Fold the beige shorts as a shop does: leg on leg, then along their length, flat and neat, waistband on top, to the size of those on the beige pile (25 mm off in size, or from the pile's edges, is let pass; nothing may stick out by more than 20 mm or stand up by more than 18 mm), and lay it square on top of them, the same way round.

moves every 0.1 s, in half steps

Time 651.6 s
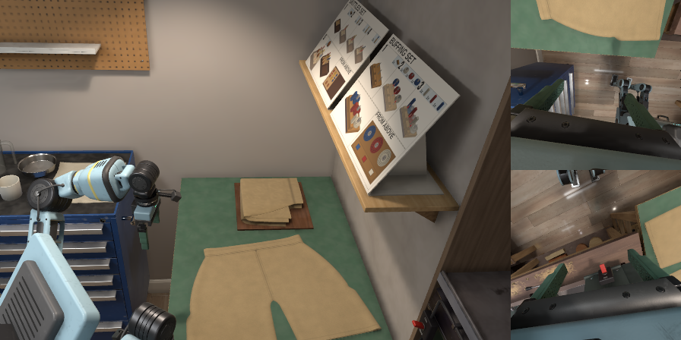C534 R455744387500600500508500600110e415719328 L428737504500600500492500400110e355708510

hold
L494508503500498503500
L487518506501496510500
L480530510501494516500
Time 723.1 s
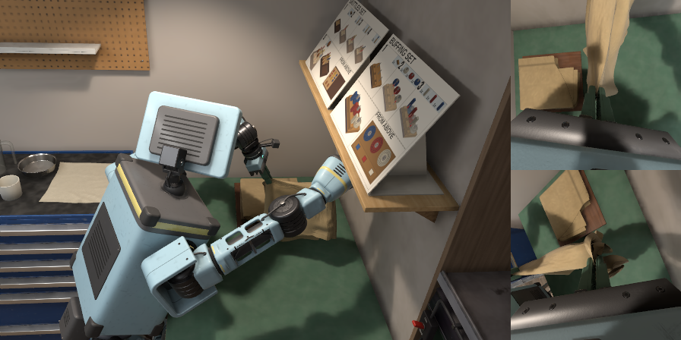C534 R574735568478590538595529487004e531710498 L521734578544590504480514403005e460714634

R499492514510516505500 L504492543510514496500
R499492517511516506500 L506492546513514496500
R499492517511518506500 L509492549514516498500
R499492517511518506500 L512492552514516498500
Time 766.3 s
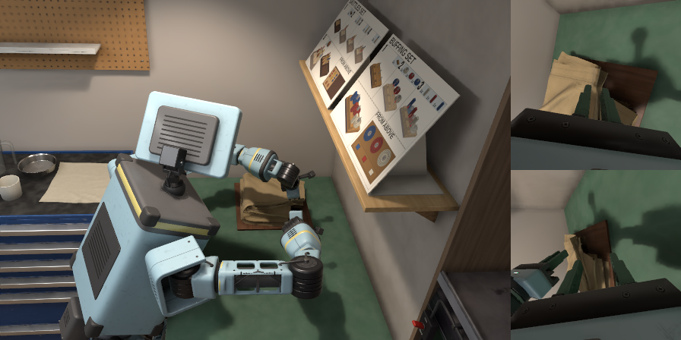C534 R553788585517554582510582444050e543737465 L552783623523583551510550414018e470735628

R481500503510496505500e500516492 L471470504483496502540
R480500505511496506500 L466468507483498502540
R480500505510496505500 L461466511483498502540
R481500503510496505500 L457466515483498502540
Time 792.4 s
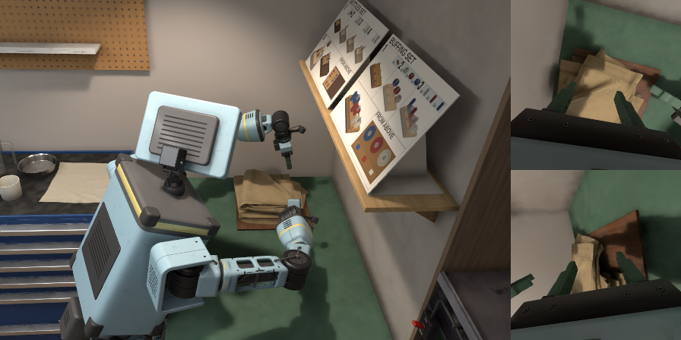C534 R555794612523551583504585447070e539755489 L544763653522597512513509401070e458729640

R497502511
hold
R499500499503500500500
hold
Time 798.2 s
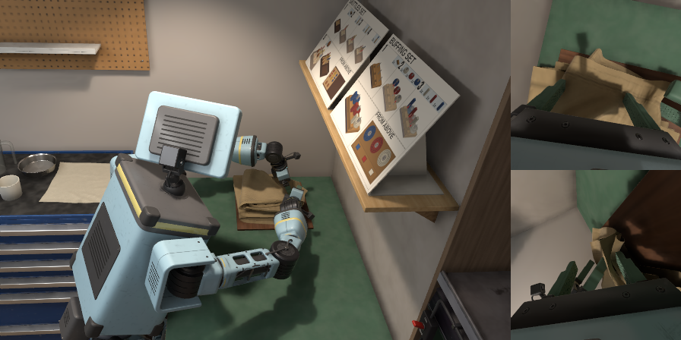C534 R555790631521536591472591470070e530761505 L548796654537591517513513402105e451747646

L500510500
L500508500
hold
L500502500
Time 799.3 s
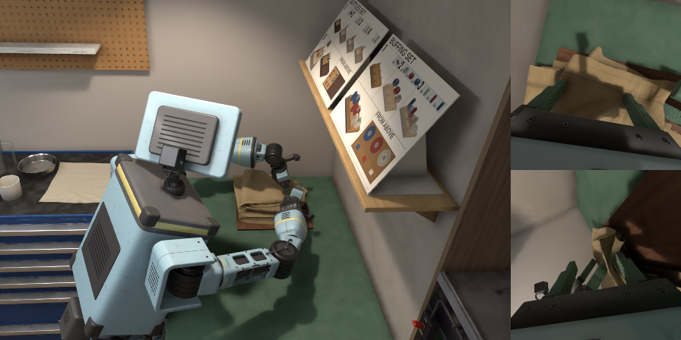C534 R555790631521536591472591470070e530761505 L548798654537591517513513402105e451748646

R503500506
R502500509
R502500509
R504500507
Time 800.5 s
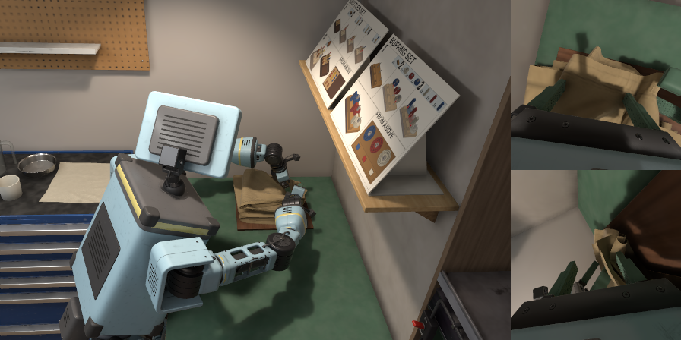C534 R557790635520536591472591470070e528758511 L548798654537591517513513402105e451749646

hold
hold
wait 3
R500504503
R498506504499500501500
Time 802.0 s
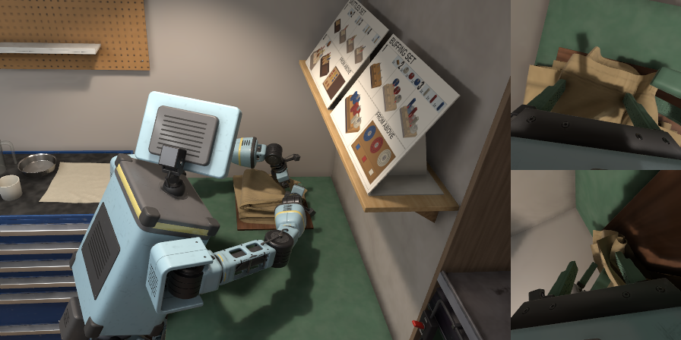C534 R557790636520539590472590467070e527756513 L548798654537591517513513402105e451749646

R494506511
R495506513
hold
R495508510501500501500
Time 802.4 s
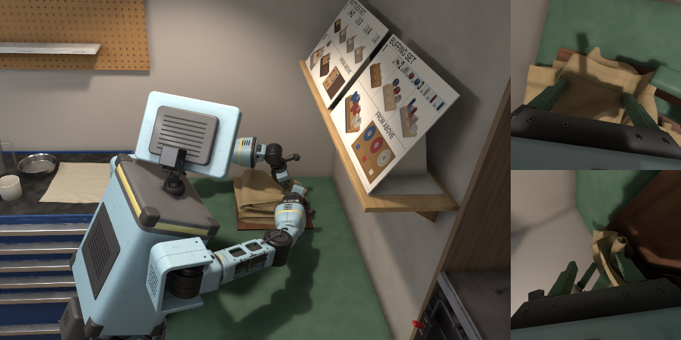C534 R557790637520540590472590467070e526756514 L548798654537591517513513402105e451749646

R494508508
hold
hold
R496504504 L500500500
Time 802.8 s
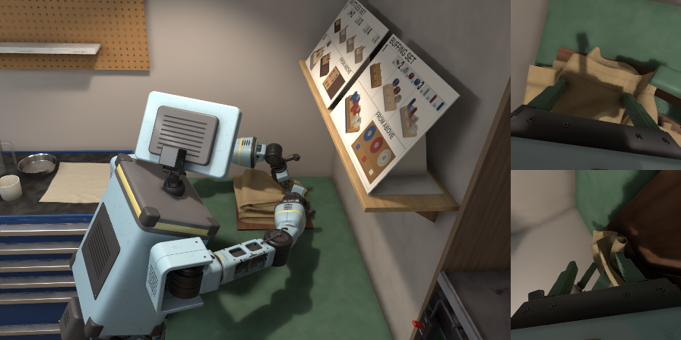C534 R557790637520540590472590467070e526756514 L548798654537591517513513402105e451749646

R499500501500500503500 L500498500
R499498499499500501500 L501492501
R500496494 L500484500
R502496496 L500478500
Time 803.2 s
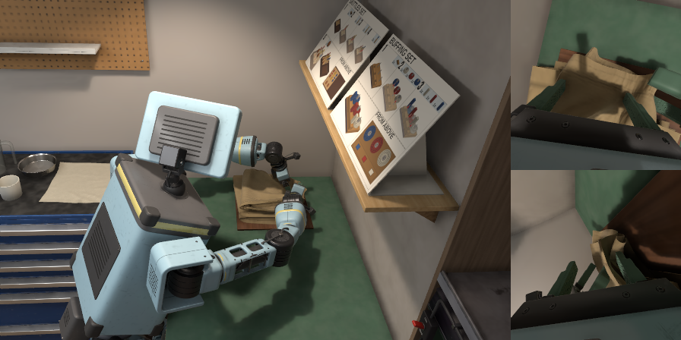C534 R557790636520540589471590466070e527755513 L548796654537591517513513402105e451748646

L500476500
L500476500
L499476501
L499476501e497482503
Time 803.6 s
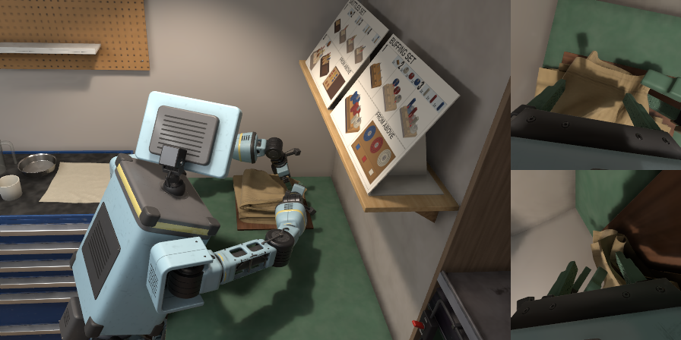C534 R557790636520540589471590466070e527755513 L548790654537591517513513402105e451745646

R500500500499500501493 L497476503499500501500
L493474504
R500500500500500500487 L491474505500500503500
R500504500497500500500 L488472508500500503500
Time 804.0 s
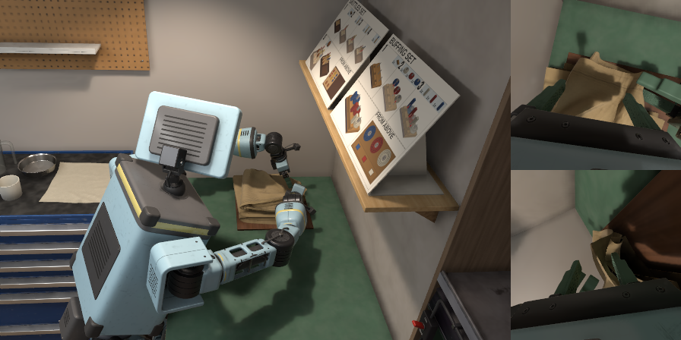C534 R557790636520541589471589465055e527755513 L546785655536592516512513402105e451742647

R499506499494500500492 L488470508
R497506500493500498500 L484472509497498503500
R497506500493500498492 L481474512
R499506499493500498500 L480474513500500503500
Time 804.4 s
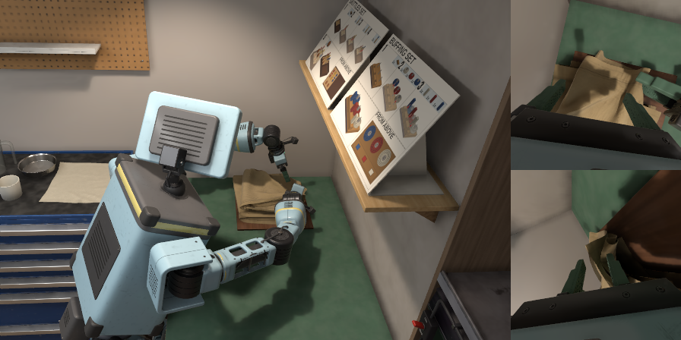C534 R556791636520546587472587461039e527754514 L543778658534593515513511402105e449739648

R497506497493500501492 L478474515500500503500
R497506497493500501500 L477476516
R497508497493500498492 L475478517500500503500
R496508498493500498500 L475480517
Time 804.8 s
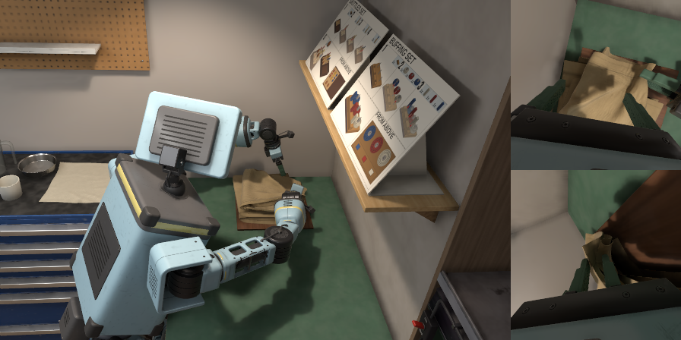C534 R556793635520550584472585456023e526753514 L537773661532593515513512401105e445737650

R497506497492500500490 L477482516499500501500
R497506497493500501490 L477486516
R499506496493500501493 L480490513499500501500
R499506496494500500493 L490494507
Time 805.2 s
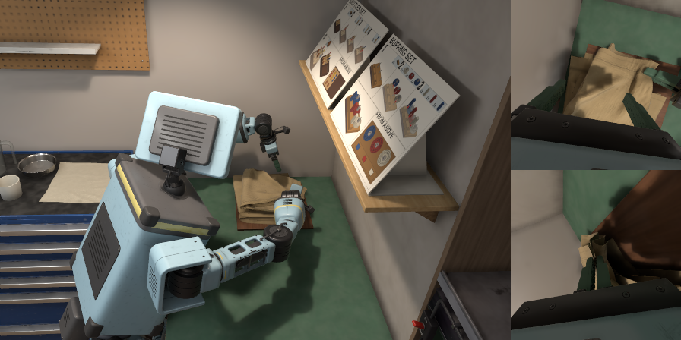C534 R555794634520555581472583451005e526752515 L533770664532594514512511401105e441736652

R499504496493500498500 L497498503
R499506496492500500500
R497504497493500501500
R499504499496500501490
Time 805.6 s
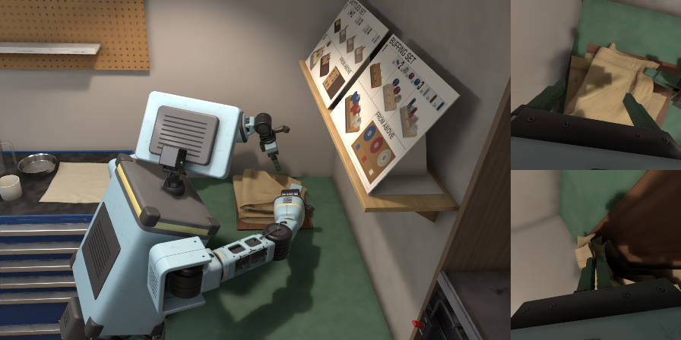C534 R555795633520559578472580447005e526752516 L533770664532594514512511401105e441736652

hold
hold
hold
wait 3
L486494496500500500465
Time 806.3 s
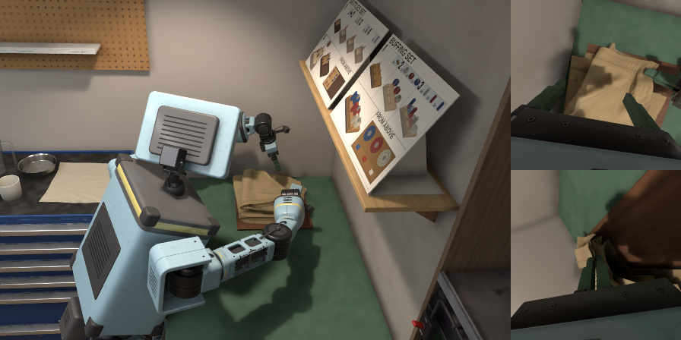C534 R555795633520559578472580447005e526752516 L532770664532594514512511401104e441736652

L471490494e474492513
L458484495497500500500e457490518
R499498499500500497500 L452484495496500498500
R496486498501496489500e507482493 L448484493496500498500
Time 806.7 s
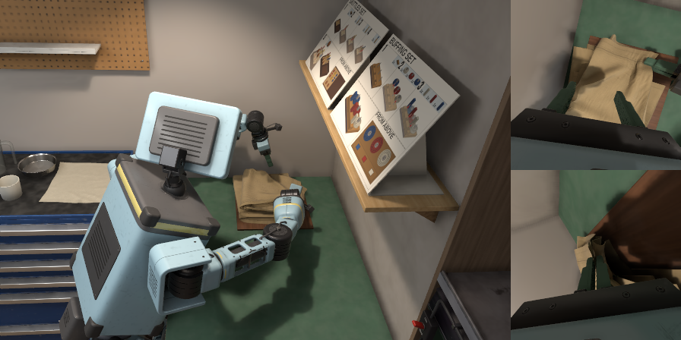C534 R554795633521558579473581447005e526752516 L523767663533594513513509401070e433735656

R496470498502492482500e512472489 L444480492496500498500
R494464497502490479500 L438482491496500498500
R493466495501488477500 L438484491496500498500
R492460497503488476500 L439486493496500498500
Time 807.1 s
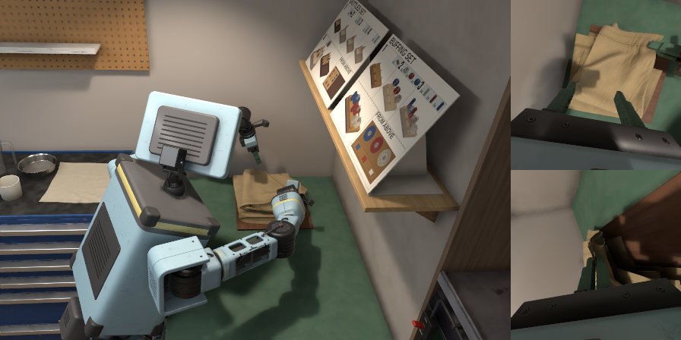C534 R553787633524553581491584447005e529746513 L510763661534593510513506401070e420735660

R492462497504488475500 L442488493496500498500
R489460497503488473500 L447490492496500498500
R486460496503488473500 L451492493497500497500
R485458498503488473500e508474485 L458494495497500497500
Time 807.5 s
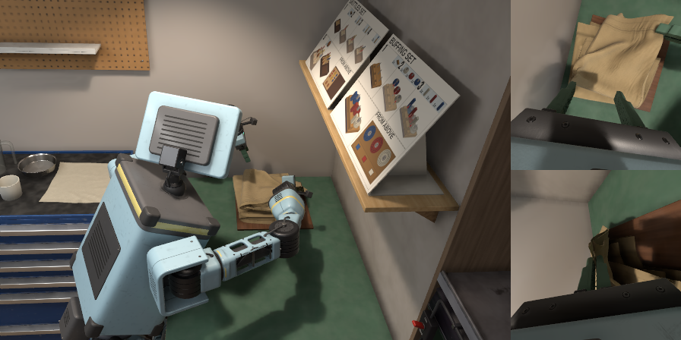C534 R550778632526546585513585449005e531742509 L499761659536593508513504401070e408735661

R485458498504486472500 L465496497496500498500
R483458496504486472500 L472498496
R480460496503486470500 L478500496
R476458497503486470500
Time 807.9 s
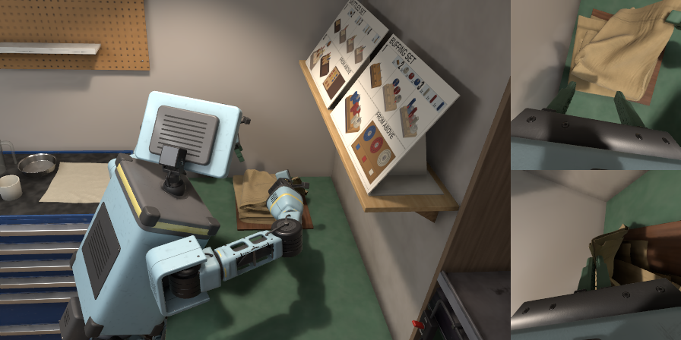C534 R546769631527538588536581454005e533738506 L493760659537593507513502401070e402736662

R476458497503486470500
R475456496504486469500e506482489
R475454496506484468500e506480486
R473456494504484469500e505476487
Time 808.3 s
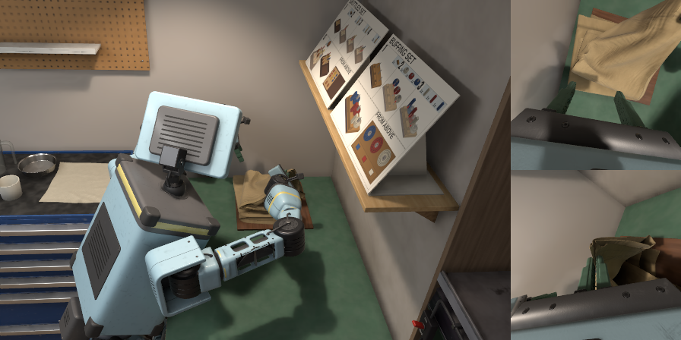C534 R541759631525530592559571461005e534734504 L493760659537593507513502401070e402736662

R475458496503486470500 L500500500499500499500
R482476498501492480500
R494490500502496493500
L500500500
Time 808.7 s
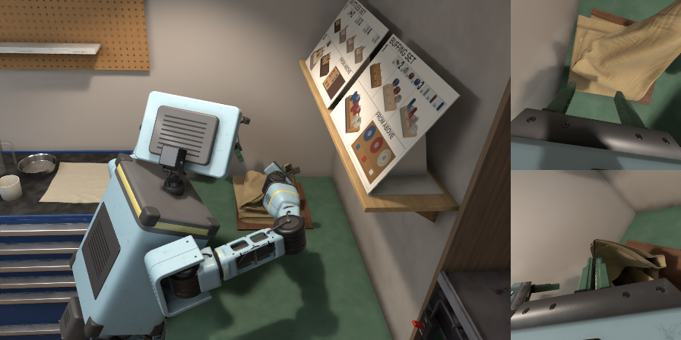C534 R538754630523526594569564465005e534731502 L493760659537593506513501401070e401736662

hold
hold
R500500500
hold
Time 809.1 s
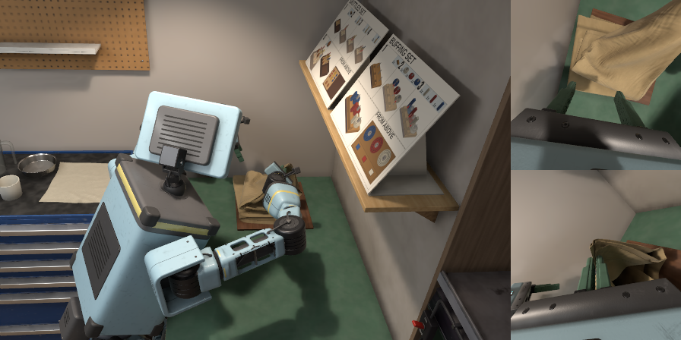C534 R538754630523526594569564466005e535732502 L493760659537593506513501401070e401736662

hold
hold
hold
hold
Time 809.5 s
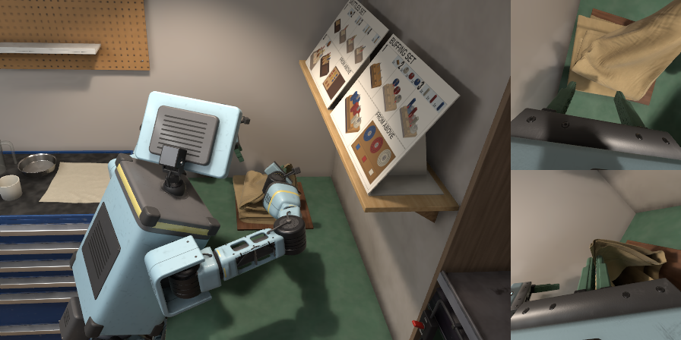C534 R538755630523526594569564466005e535732502 L493760659537593506513501401070e401736662

hold
hold
R499496499500500497500
R496490498500498494500
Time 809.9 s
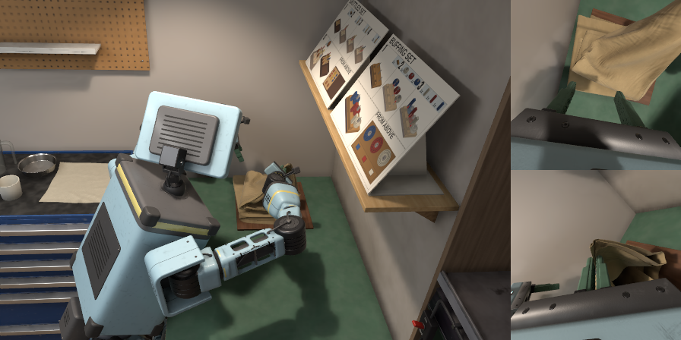C534 R538754630523525594569563466005e535732502 L493760659537593506513501401070e401736662

R493486498500496492500
R492484497502496490500
R490482495502494490500
R489478497502494490500
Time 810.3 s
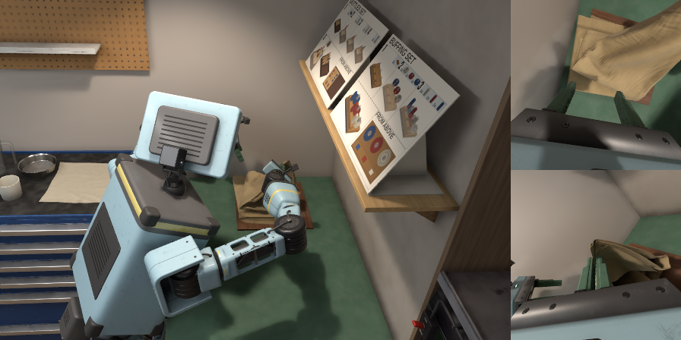C534 R536750629522523595575559469005e535730501 L493760659537593506513501401070e401736662

R487474498503494489500e503506497
R486472496504492486500e506516492
R486470496504492483500e505510493
R486468496504492483500e503504494
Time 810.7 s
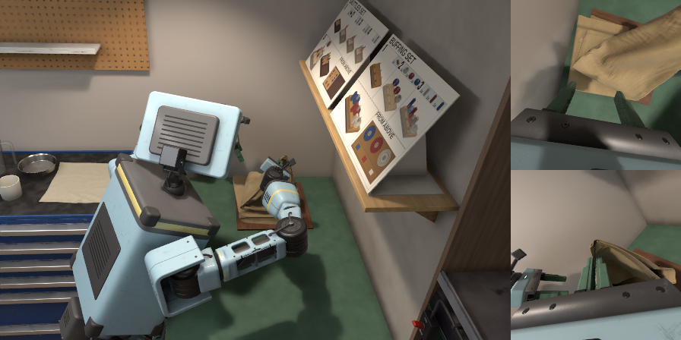C534 R533745629519519596581552473005e536731500 L493760659537593506513501401070e401736662

R483464496504490483500e505506490
R483462494505490482500e505502490
R483460494505490479500e503496492
R483454494505490479500e502494496
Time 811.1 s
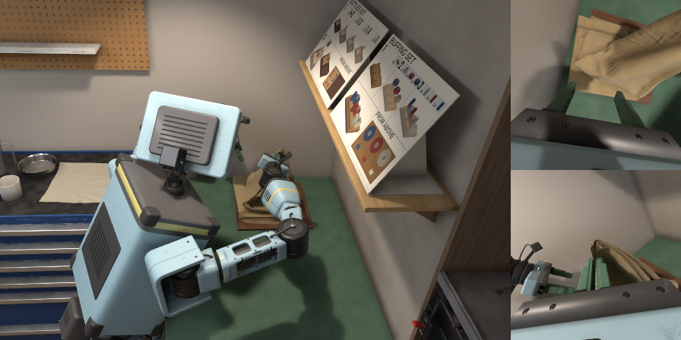C534 R529736628514514598590539481005e536731498 L493760659537593506513501401070e401736662

R485454495504488478500e502490493
R486454494504488478500
R488450492505488476500
R489448491505488476500e501470489
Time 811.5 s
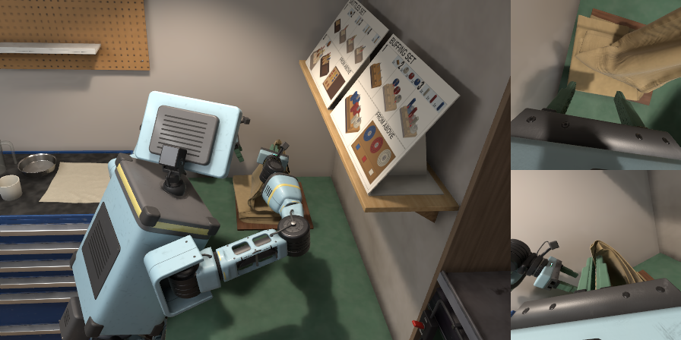C534 R526725626508509599597523490005e537727496 L493760659537593506513501401070e401736662

R492446491506486473500e498464489
R492444491506486473500e495456488
R493442490506486473500e494452481
R496442487504488475500
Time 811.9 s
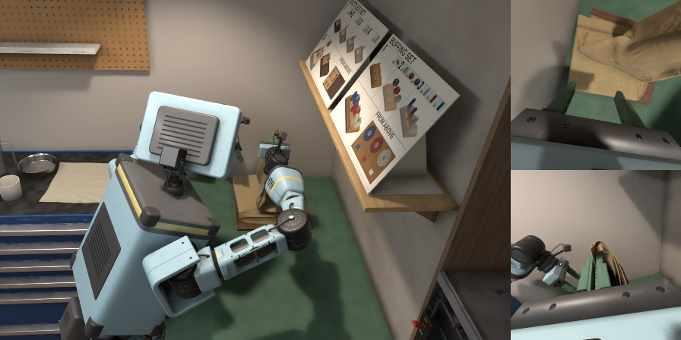C534 R524713624499504600600503501005e536718493 L493760659537593506513501401070e401736662

R498438486505490482500
R498440486506492492500
R498440483506496497500
R498440480506498500500
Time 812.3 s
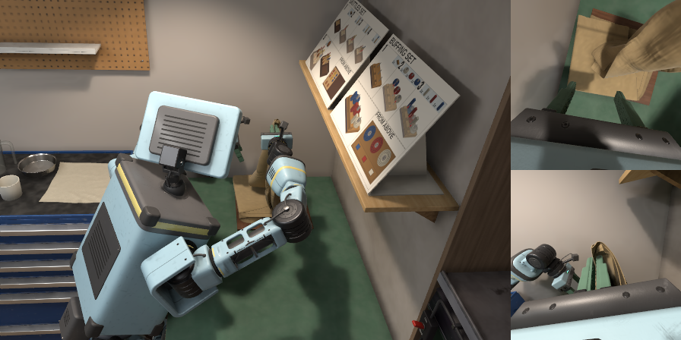C534 R524700621495501600600497505005e533707489 L493760659537593506513501401070e401736662

R500440479506496500500
R500440476506496500500
R500442473506498500500
R500446470504498502500
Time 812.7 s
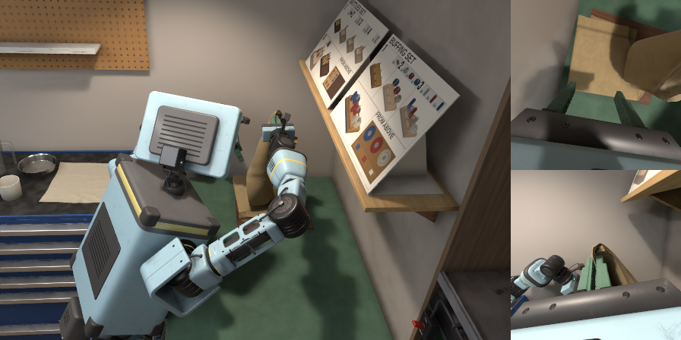C534 R524688615492497600600498508005e530698484 L493760659537593506513501401070e401736662

R503448468506496503500
R503452465507496502500
R505458461506498500500
R505460458504498502500
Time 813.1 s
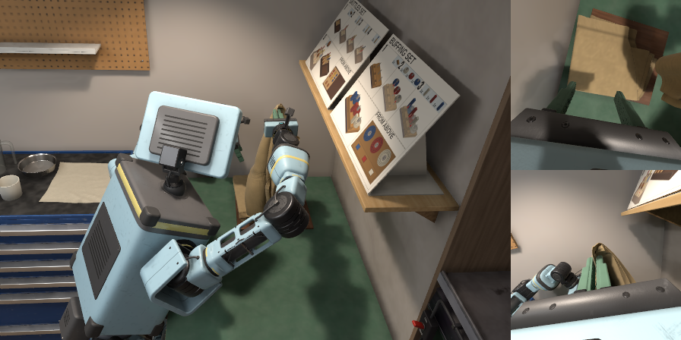C534 R525678607490493599600499510005e527691477 L493760659537593506513501401070e401736662

R505464458504496502500e493484460
R504468456506496500500
R508474455506498500500
R506478454504496502500
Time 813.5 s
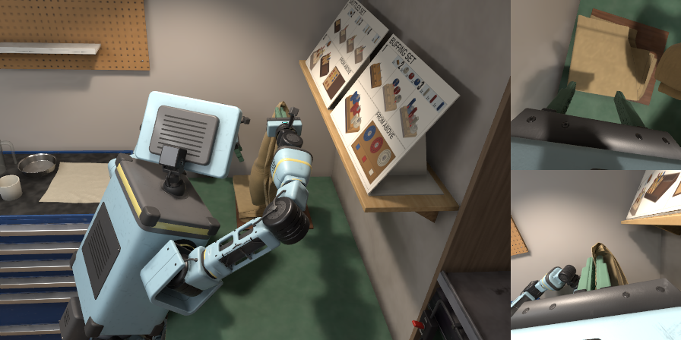C534 R526672599489490599599499511005e526688468 L493760659537593506513501401070e401736662

R505482455504496502500
R504484456504498502500
R505488458504498502500
R506490459
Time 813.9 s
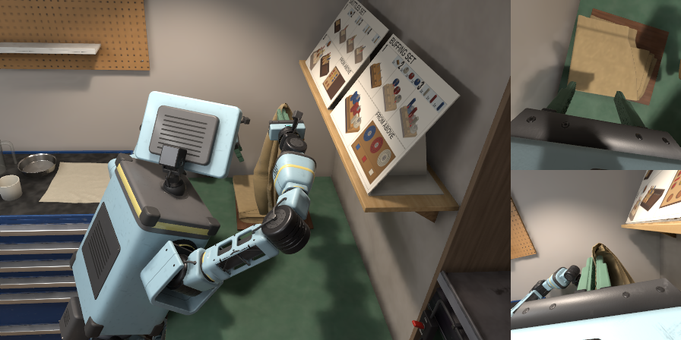C534 R527669588487487598599500513005e525688459 L493760659537593506513501401070e401736662

R506494462504498499500
R503496465504496499500
R503496468504496502500
R503496470
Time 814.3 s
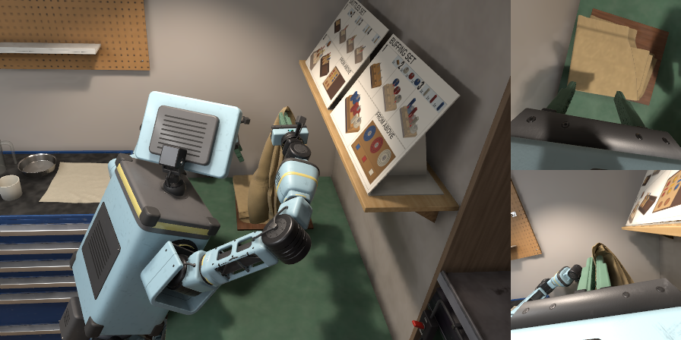C534 R528668580485485598599500515005e525689452 L493760659537593506513501401070e401736662

R503498473503498500500
R503498476
R502500479
R502500482503500500500
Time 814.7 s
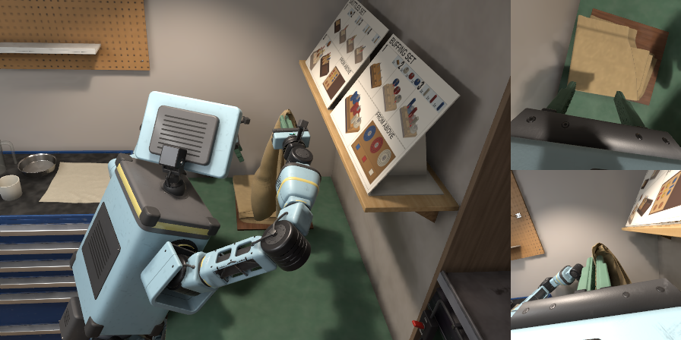C534 R528668576484484597599500516005e524690447 L493760659537593506513501401070e401736662

R501500486
R502500490501498501500
R500498494
hold
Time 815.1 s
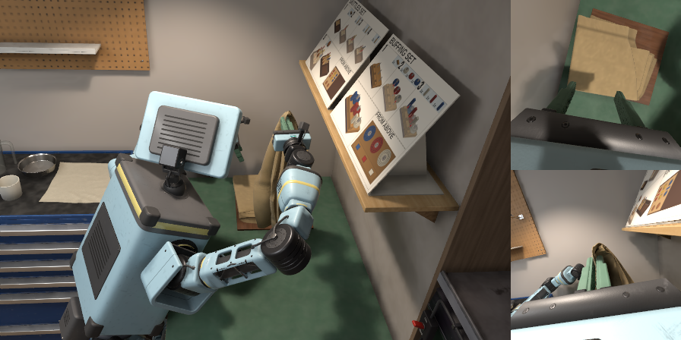C534 R529668573484483597599500516005e525691445 L493760659537593506513501401070e401736662

hold
hold
hold
hold
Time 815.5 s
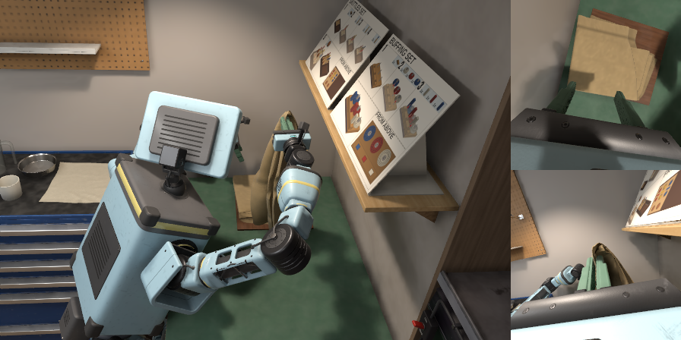C534 R529668573484483597599500516005e525691445 L493760659537593506513501401070e401736662

hold
hold
hold
hold
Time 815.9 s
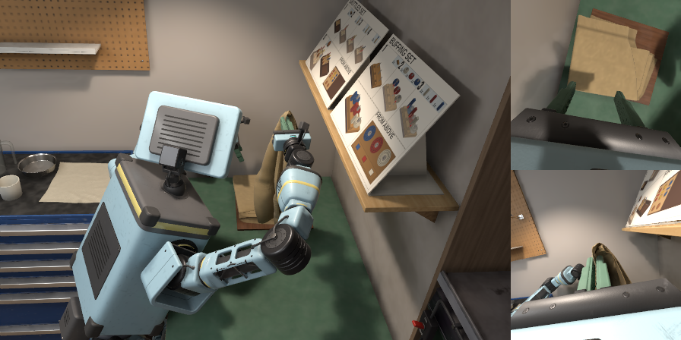C534 R529668573484483597599500516005e525691445 L493760659537593506513501401070e401736662

hold
hold
hold
hold
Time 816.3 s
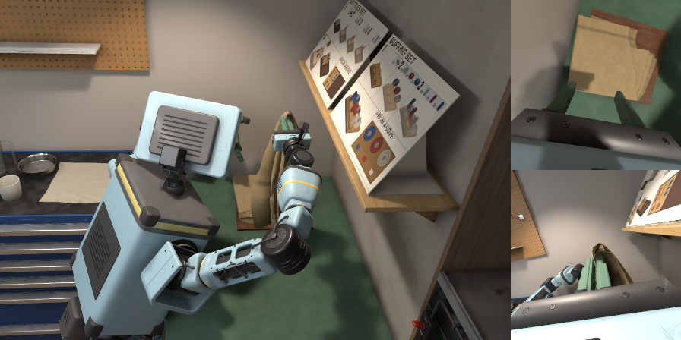C534 R529668573484483597599500516005e525691445 L493760659537593506513501401070e401736662

hold
hold
hold
hold
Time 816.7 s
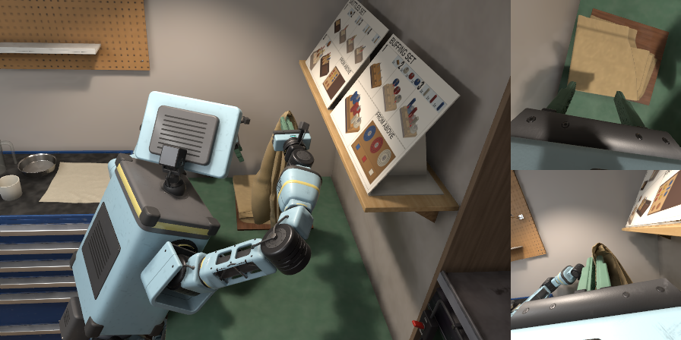C534 R529668573484483597599500516005e525691445 L493760659537593506513501401070e401736662

hold
hold
hold
hold
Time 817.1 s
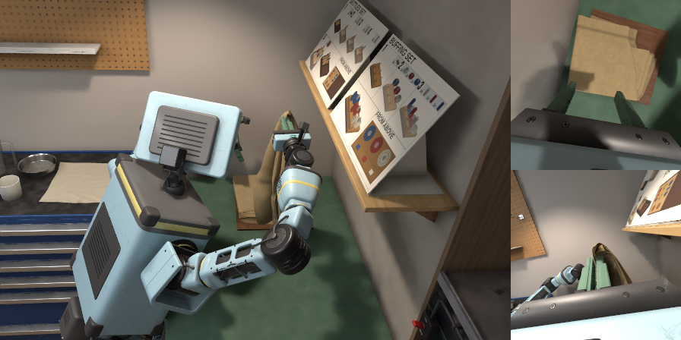C534 R529668573484483597599500516005e525691445 L493760659537593506513501401070e401736662

hold
hold
hold
hold
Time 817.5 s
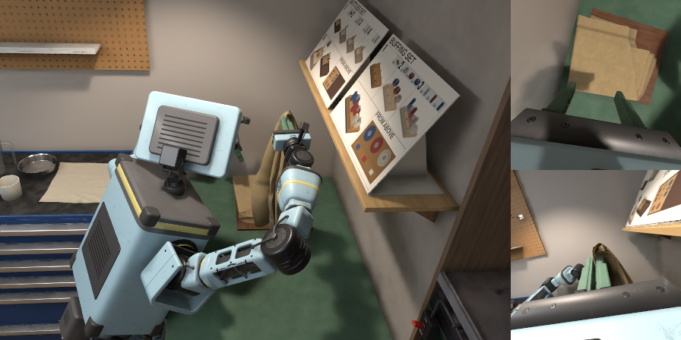C534 R529668573484483597599500516005e525691445 L493760659537593506513501401070e401736662

hold
hold
hold
hold
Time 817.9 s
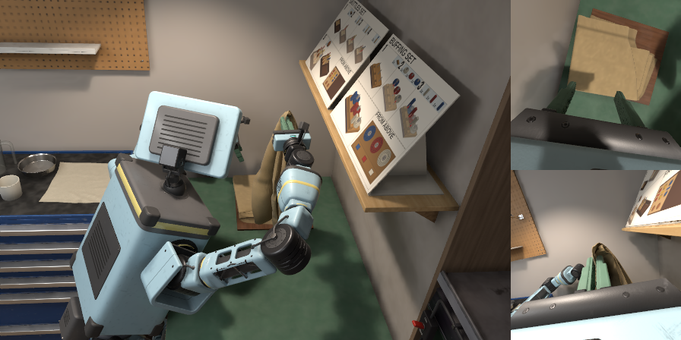C534 R529668573484483597599500516005e525691445 L493760659537593506513501401070e401736662

hold
hold
hold
hold
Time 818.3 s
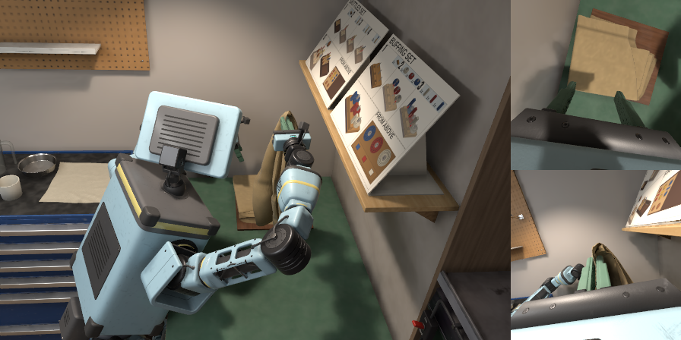C534 R529668573484483597599500516005e525691445 L493760659537593506513501401070e401736662

hold
hold
hold
hold
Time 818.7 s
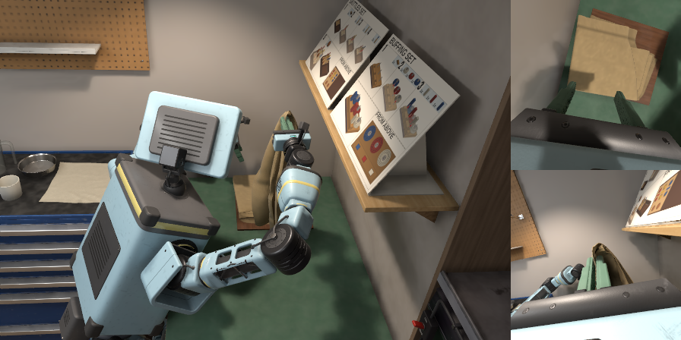C534 R529668573484483597599500516005e525691445 L493760659537593506513501401070e401736662

hold
hold
hold
hold
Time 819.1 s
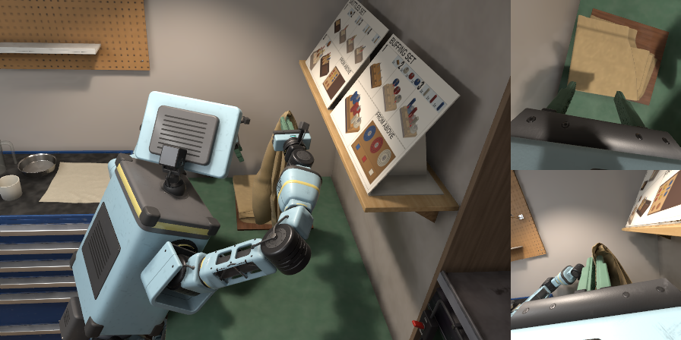C534 R529668573484483597599500516005e525691445 L493760659537593506513501401070e401736662

hold
hold
hold
hold
